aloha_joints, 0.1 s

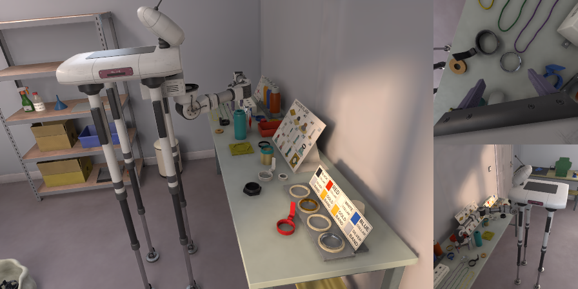R joints -22 91 -92 67 96 -85 -45, 584 541 935, -7 6 -100, 72 69 -1, 92. Torso joints 686. Base. Camera 257 -1408 1669, 7 88 -46, 99 -12 -8
[-0.387, 1.584, -1.614, 1.173, 1.671, -1.477, -0.783, 0.83, 0.686, 0.000, 0.000, 0.000]

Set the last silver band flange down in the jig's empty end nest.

[-0.426, 1.513, -1.637, 1.102, 1.629, -1.411, -0.835, 0.83, 0.688, 0.000, 0.000, 0.000]
